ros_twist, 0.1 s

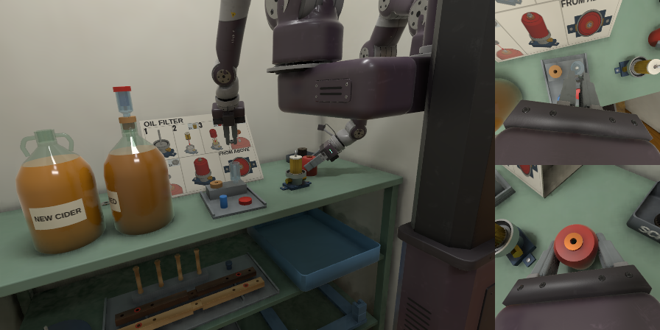R 505 -170 41, 50 60 -63, 77 -64 0, 66. L 447 183 202, 38 -17 -91, -41 -91 0, 12. Base. Camera -354 499 361, 87 -40 -28, -43 -90 -6

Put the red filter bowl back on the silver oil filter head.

right_twist: {linear: {x: 0.002, y: -0.009, z: 0.099}, angular: {x: 0.00, y: 0.00, z: 0.00}}
right_gripper: {position: 0.057}
left_twist: {linear: {x: 0.000, y: 0.000, z: 0.000}, angular: {x: 0.00, y: 0.00, z: 0.00}}
left_gripper: {position: 0.009}
cmd_vel: {linear: {x: 0.000, y: 0.000}, angular: {z: 0.00}}
